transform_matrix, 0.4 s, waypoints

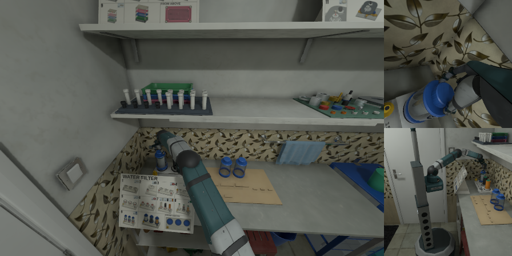R 811 183 204, 0 0 -100, 98 22 0, 19, tips -5 22 125, 35 68 126, 7 44 69. Base. Camera 27 149 847, 83 -23 -50, -27 -96 0
matrix: -0.220 0.976 0.004 0.811 0.976 0.220 0.000 0.183 -0.001 0.004 -1.000 0.204; gripper: 0.019; thumb: -0.005 0.022 0.125; index: 0.035 0.068 0.126; middle: 0.007 0.044 0.069
base: 0.000 0.000 0.000

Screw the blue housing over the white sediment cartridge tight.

matrix: -0.219 0.976 0.005 0.811 0.976 0.219 -0.002 0.183 -0.003 0.004 -1.000 0.204; gripper: 0.007; thumb: 0.007 0.027 0.124; index: 0.025 0.063 0.123; middle: 0.007 0.044 0.068
